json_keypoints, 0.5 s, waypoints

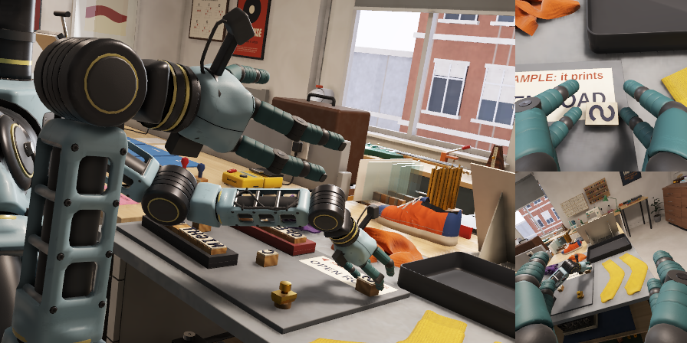R 383 -295 397, 85 51 -12, 44 -82 -38, 112, tips 19 -66 131, 19 66 131, -19 66 131, -19 -66 131. L 739 198 55, 66 33 -67, 45 -89 0, 48, tips 19 32 131, 19 -32 131, -19 -31 131, -19 32 131. Base. Camera 232 -885 458, 21 96 -19, 97 -19 13
{"right": {"points": [281.0, -356.7, 411.5, 353.9, -241.3, 421.8, 412.0, -348.7, 372.4], "thumb": [18.6, -65.8, 131.2], "index": [18.6, 65.7, 131.2], "middle": [-18.6, 65.7, 131.2], "ring": [-18.6, -65.7, 131.2]}, "left": {"points": [659.9, 158.4, 135.3, 754.7, 168.2, 54.9, 724.3, 228.8, 55.0], "thumb": [18.6, 32.1, 131.0], "index": [18.6, -31.9, 131.0], "middle": [-18.6, -31.5, 130.9], "ring": [-18.6, 31.6, 130.9]}, "base": [0.0, 0.0, 0.000]}

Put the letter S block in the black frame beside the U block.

{"right": {"points": [281.0, -356.4, 411.6, 353.9, -241.0, 421.8, 412.0, -348.4, 372.6]}, "left": {"points": [659.1, 160.4, 133.3, 754.2, 169.6, 53.3, 724.2, 230.2, 53.1], "thumb": [18.6, 32.2, 131.4], "index": [18.6, -32.5, 131.3], "middle": [-18.6, -31.8, 131.0], "ring": [-18.6, 32.8, 130.6]}, "base": [-0.1, 0.0, 0.000]}
